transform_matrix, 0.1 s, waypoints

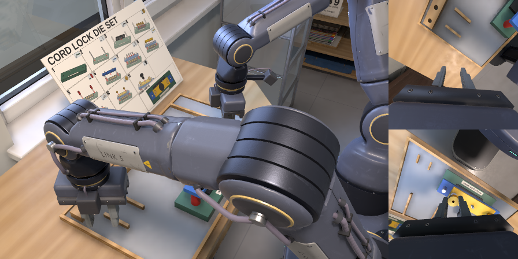R 396 -71 140, 0 0 -100, -58 82 0, 25. L 483 292 161, 0 0 -100, -87 -49 0, 35. Base. Camera 147 561 740, 35 -65 -67, -88 -47 0
right matrix: -0.817 -0.577 0.003 0.396 -0.577 0.817 -0.003 -0.071 0.000 -0.004 -1.000 0.140; gripper: 0.025
left matrix: 0.486 -0.874 0.002 0.483 -0.874 -0.486 0.000 0.292 0.002 -0.002 -1.000 0.161; gripper: 0.035
base: 0.000 0.000 0.000

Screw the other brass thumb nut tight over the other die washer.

right matrix: -0.817 -0.576 0.001 0.398 -0.576 0.817 -0.002 -0.072 0.000 -0.002 -1.000 0.138; gripper: 0.001
left matrix: 0.481 -0.876 0.003 0.483 -0.876 -0.481 0.001 0.292 0.000 -0.004 -1.000 0.162
